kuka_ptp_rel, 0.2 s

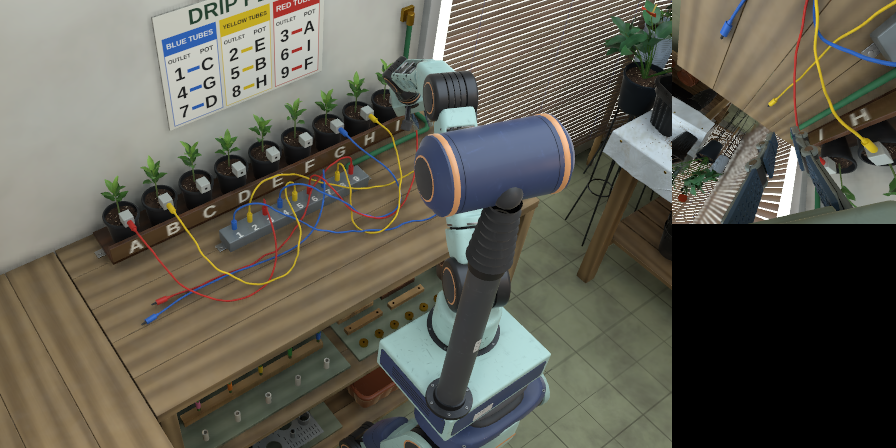R joints 24 45 0 80 -39 39 35, 611 -378 162, 17 -50 -85, 55 76 -34, 26. Torso joints 368. Base. Camera -536 780 1486, 54 -41 -73, -58 -82 4

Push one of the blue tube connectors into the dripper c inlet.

PTP_REL {A1 -0.77, A2 -1.98, A3 -2.81, A4 5.37, A5 1.33, A6 -1.88, A7 7.62}
